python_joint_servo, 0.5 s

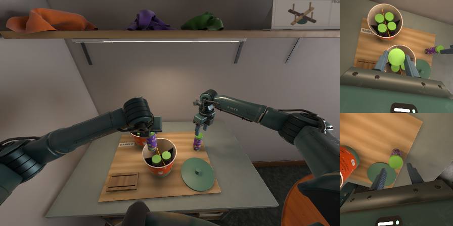R joints 70 49 -75 84 -103 88 11, 516 -294 169, 0 1 -100, 40 -92 -1, 56. L joints 73 15 -74 109 -134 97 71, 473 -18 276, 52 -11 -85, -20 -98 0, 43. Torso joints 485. Base. Camera 114 -20 628, 78 -19 -59, -23 -97 0
right.servo_j([1.225, 0.847, -1.315, 1.474, -1.790, 1.538, 0.188])
right.gripper.move(0.056)
left.servo_j([1.269, 0.269, -1.286, 1.897, -2.337, 1.694, 1.247])
left.gripper.move(0.043)
torso.move(0.485)
base.move(0.000, 0.000, 0.000)

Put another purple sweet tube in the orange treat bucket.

right.servo_j([1.172, 0.806, -1.337, 1.407, -1.825, 1.465, 0.168])
right.gripper.move(0.068)
left.servo_j([1.108, 0.289, -1.432, 1.838, -2.534, 1.521, 1.280])
left.gripper.move(0.039)
